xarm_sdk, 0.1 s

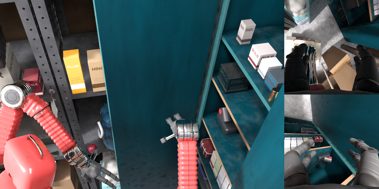R 604 -333 1124, 48 32 -82, 34 79 51, 92, tips 18 -54 146, 18 54 147, -18 54 147, -18 -54 147. L 338 -106 866, 19 -37 -91, 15 -91 39, 126, tips 18 74 147, 18 -74 147, -18 -74 147, -18 74 147. Camera -54 -607 2084, 56 39 -72, 57 -82 -1
right.set_servo_cartesian([603.7, -333.2, 1124.1, 148.1, 15.5, 147.1])
right.set_gripper_position(618)
right.move_thumb(18.4, -54.0, 146.4)
right.move_index(18.4, 53.8, 146.8)
right.move_middle(-18.4, 53.8, 146.8)
right.move_ring(-18.4, -53.8, 146.8)
left.set_servo_cartesian([337.7, -106.0, 866.3, 156.6, -6.7, 12.3])
left.set_gripper_position(850)
left.move_thumb(18.4, 74.0, 146.6)
left.move_index(18.4, -74.1, 146.5)
left.move_middle(-18.4, -74.1, 146.5)
left.move_ring(-18.4, 74.1, 146.5)

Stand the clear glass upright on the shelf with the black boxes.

right.set_servo_cartesian([633.8, -329.0, 1131.3, 152.2, 20.4, 141.4])
right.set_gripper_position(619)
right.move_thumb(18.4, -54.6, 146.8)
right.move_index(18.4, 54.1, 146.8)
right.move_middle(-18.4, 54.1, 146.8)
right.move_ring(-18.4, -54.1, 146.8)
left.set_servo_cartesian([338.5, -106.8, 864.8, 156.6, -6.8, 12.8])
